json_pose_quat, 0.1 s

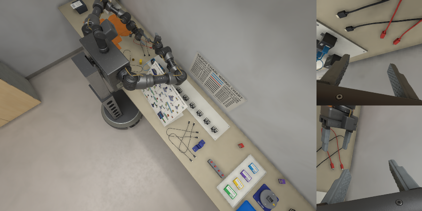R 539 44 1076, 45 79 -43, 50 18 85, 72. L 537 181 907, 38 -55 -74, 82 57 0, 72. Base. Camera -168 -750 2284, 25 21 -94, 77 -63 6
{"right": {"position": [0.539, 0.044, 1.076], "rotation": [0.044, 0.356, 0.766, 0.534], "gripper": 0.072}, "left": {"position": [0.537, 0.181, 0.907], "rotation": [0.319, 0.432, 0.827, -0.167], "gripper": 0.072}, "base": [0.000, 0.000, 0.000]}

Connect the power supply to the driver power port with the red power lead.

{"right": {"position": [0.539, 0.044, 1.075]}, "left": {"position": [0.544, 0.182, 0.898]}}
